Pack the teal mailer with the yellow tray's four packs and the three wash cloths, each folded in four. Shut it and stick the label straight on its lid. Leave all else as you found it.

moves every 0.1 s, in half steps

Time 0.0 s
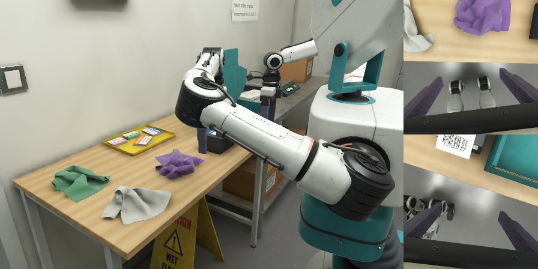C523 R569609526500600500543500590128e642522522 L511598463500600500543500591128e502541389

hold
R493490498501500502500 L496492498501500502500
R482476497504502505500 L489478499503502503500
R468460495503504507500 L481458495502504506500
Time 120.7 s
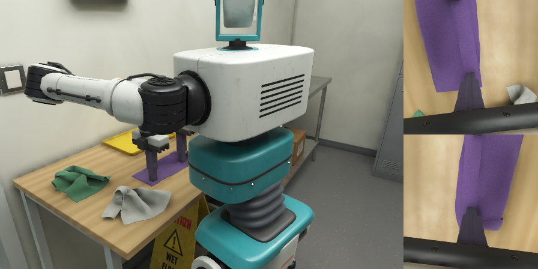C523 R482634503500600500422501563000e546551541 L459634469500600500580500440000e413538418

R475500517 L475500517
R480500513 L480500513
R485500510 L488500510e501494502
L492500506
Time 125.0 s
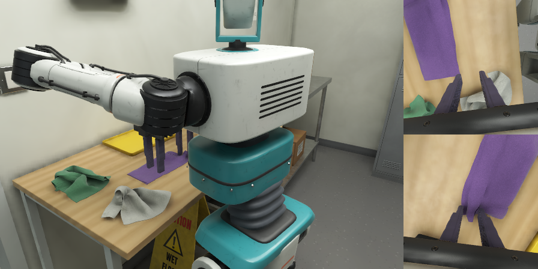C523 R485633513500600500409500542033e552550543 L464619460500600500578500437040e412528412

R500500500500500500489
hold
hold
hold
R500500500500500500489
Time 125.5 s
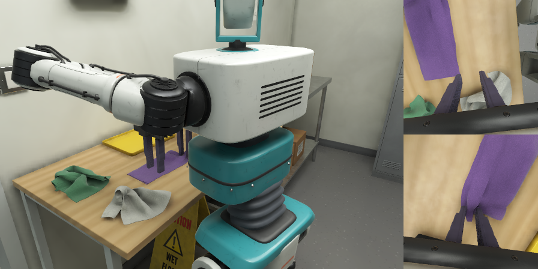C523 R485633513500600500409500542022e552550543 L464619460500600500578500437040e412528412

hold
hold
hold
R500500500500500500494
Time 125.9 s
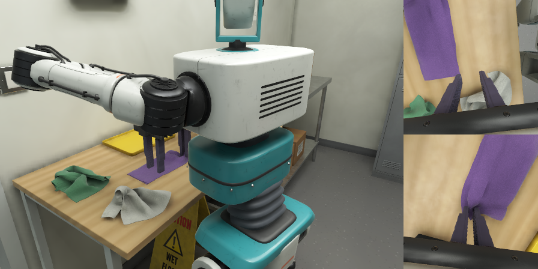C523 R485633513500600500409500542011e552550543 L464619460500600500578500437040e412528412

R500500500500500500494
hold
hold
R500504500
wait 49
R500494500 L498498501
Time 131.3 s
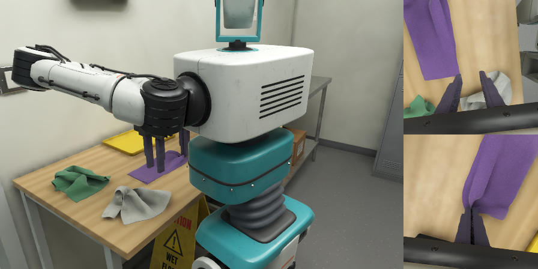C523 R485632513500600500409500542002e552550543 L464619460500600500578500437040e412528412

R500482503 L497496503
R498466504e501478502 L494494505
R498456501e498470501 L491494505
R497452503 L491494505
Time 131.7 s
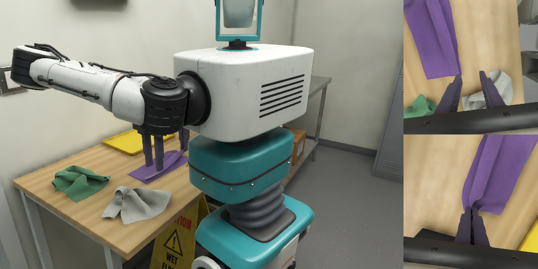C523 R485626513500600500409500542002e553545544 L463618461500600500578500438040e412528411

R497452505 L489492506
R492452509500502500500 L486490508
R487456513 L486492508
R483458517500504500500 L486494508
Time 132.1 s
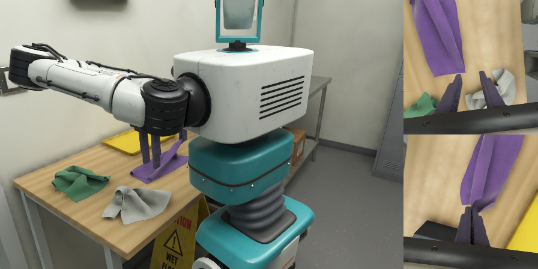C523 R484617515500600500410500543002e553541544 L461616463500600500578500437040e412527410

R479462519500506500500 L486494508
R478464520500506500500 L488494507
R476466522500506500500 L489496506
R473470524500508500500 L488496507
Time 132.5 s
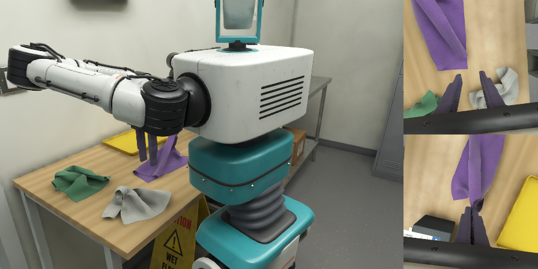C523 R479607520500600500412500547002e550538543 L458615465500600500578500437040e411527409

R470472527500508500500 L485494510500498500500
R467476529500508500500 L483494511
R467482529502508499500e477486490 L485494510500498500500
R467488529502508499500e473486488 L485494510500496500500
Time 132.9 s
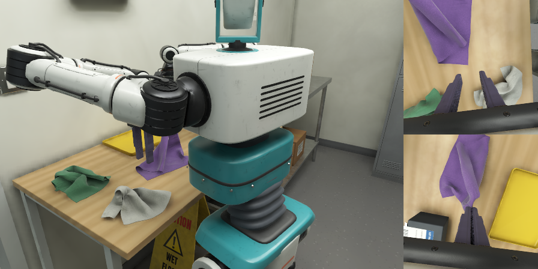C523 R472602526500600500415500553002e545535541 L454613467500600500579500439040e411527408

R465490530501508502500 L486496508
R472494525501506502500 L489498509500498500500
R481496518501504502500 L492498506500498500500
R489498509
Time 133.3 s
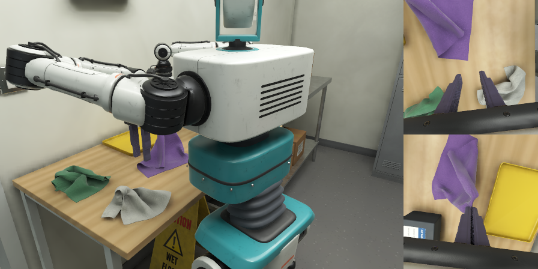C523 R466600531500600500417500556002e541534539 L452613469500600500580500440040e411527408

hold
hold
hold
hold
hold
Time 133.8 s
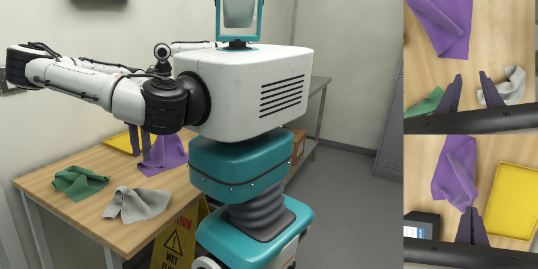C523 R465600532500600500418500557002e540534539 L452613469500600500580500440040e411527408

L501510507500504500500
L500522516500508500500
L500536523500514500500
L501546530500518500500
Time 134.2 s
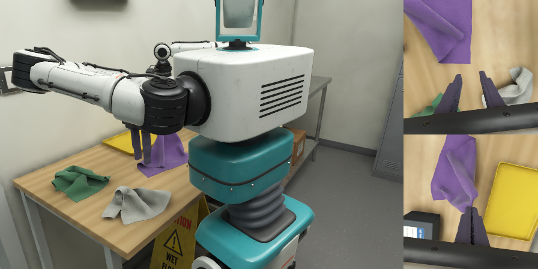C523 R465600532500600500418500557002e540534539 L452619472500600500575500434040e412529411

L502550534500520500500
L501548533500518500500e512524537
L500546526501514502500e510518528
L502544519501512502500
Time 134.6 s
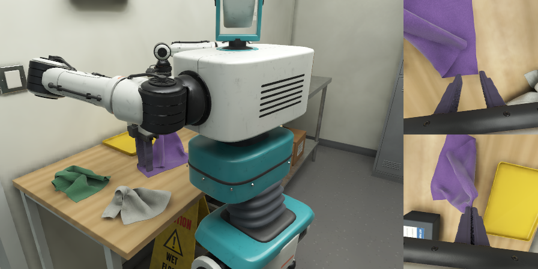C523 R465600532500600500418500557002e540534539 L452629479500600500566500425040e414535419

L500540510
L498530504
L500520500502500499500
L500512500
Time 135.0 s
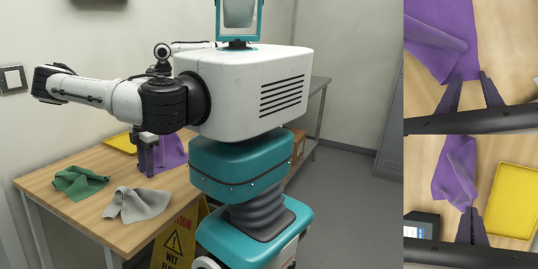C523 R465600532500600500418500557002e540534539 L452635480500600500565500424040e415539421

hold
hold
hold
L502506499500500500494
hold
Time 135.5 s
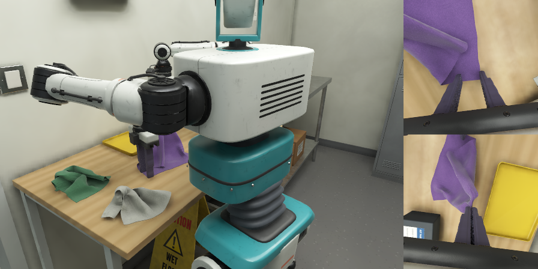C523 R465600532500600500418500557002e540534539 L452635480500600501565500424040e415539421

hold
hold
hold
hold
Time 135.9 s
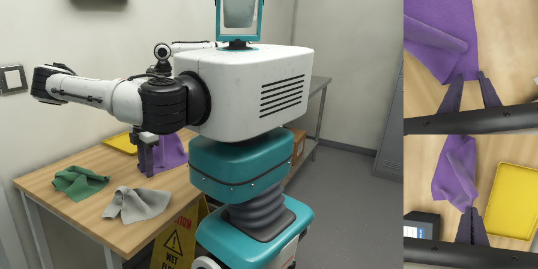C523 R465600532500600500418500557002e540534539 L452635480500600501565500424034e415539421

L499506498498500501494
hold
hold
hold
